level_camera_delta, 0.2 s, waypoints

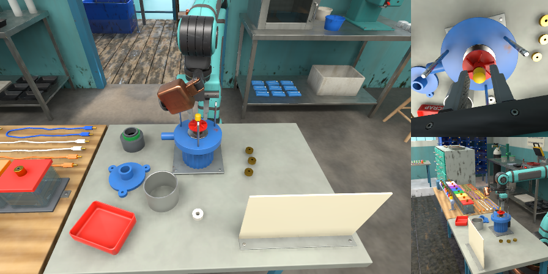R -15 394 538, 0 100 0, 100 0 4, 32. Camera 582, 1 66 75, 100 -2 0

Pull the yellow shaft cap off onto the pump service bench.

R500500500500500500476
